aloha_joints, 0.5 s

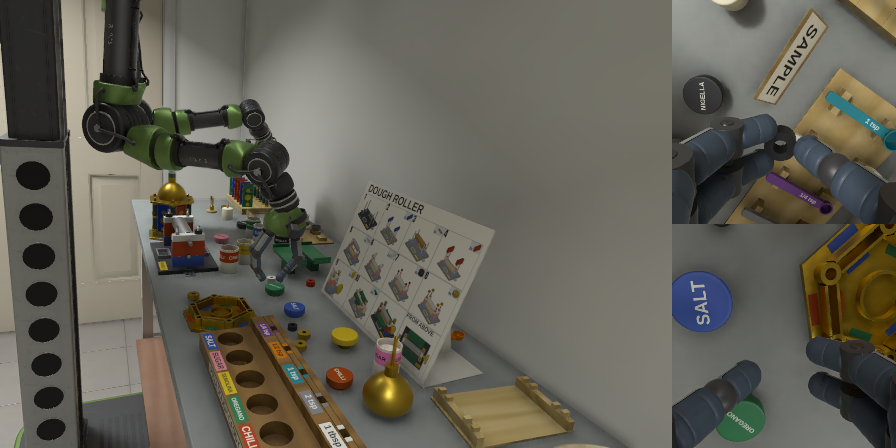R joints 40 -13 104 17 -69 138, 329 -419 82, -21 -2 -98, -98 4 21, 26, tips 0 -22 146, 12 21 147, -12 21 147. L joints -5 -3 104 -24 -68 -144, 504 227 151, 0 3 -100, 88 47 1, 10, tips 0 14 146, 12 -13 147, -12 -13 147. Torso joints 837. Base. Camera 19 -1300 456, 44 86 -26, 90 -43 10
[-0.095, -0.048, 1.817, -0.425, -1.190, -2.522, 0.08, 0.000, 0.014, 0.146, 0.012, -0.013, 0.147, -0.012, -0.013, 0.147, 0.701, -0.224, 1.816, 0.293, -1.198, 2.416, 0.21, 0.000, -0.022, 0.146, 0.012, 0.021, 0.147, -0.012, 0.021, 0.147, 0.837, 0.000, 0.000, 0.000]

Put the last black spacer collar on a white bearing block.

[-0.455, -0.304, 2.059, -0.480, -1.240, -2.419, 0.00, 0.000, 0.012, 0.145, 0.012, -0.011, 0.146, -0.012, -0.011, 0.147, 0.948, -0.080, 1.523, 0.499, -0.919, 2.298, 0.21, 0.000, -0.022, 0.146, 0.012, 0.021, 0.147, -0.012, 0.021, 0.147, 0.837, 0.000, 0.000, 0.000]
